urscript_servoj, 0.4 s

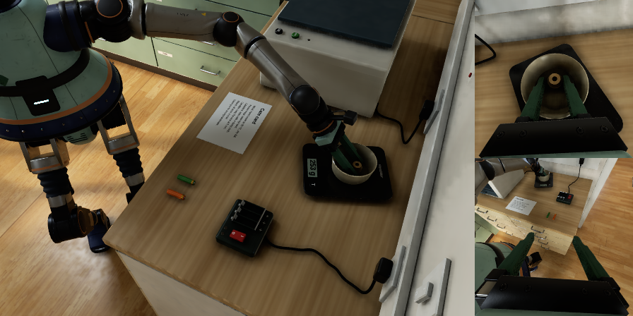R joints 87 38 -37 132 -80 86 37, 308 -29 1150, 28 70 -65, 89 -45 -10, 80. L joints 64 73 -72 58 -120 44 42, 520 716 857, 49 48 -73, 70 -71 0, 36. Torso joints 284. Camera 989 259 1654, -59 18 -79, 32 95 -2
servoj([1.5245, 0.6603, -0.6424, 2.2997, -1.3895, 1.4960, 0.6461]) # right
rq_move(0) # right
servoj([1.1221, 1.2769, -1.2590, 1.0060, -2.0928, 0.7732, 0.7277]) # left
rq_move(140) # left
set_torso([0.284])

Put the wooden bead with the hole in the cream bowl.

servoj([1.1660, 1.3351, -1.2339, 1.1103, -2.1064, 0.8636, 0.7377]) # left
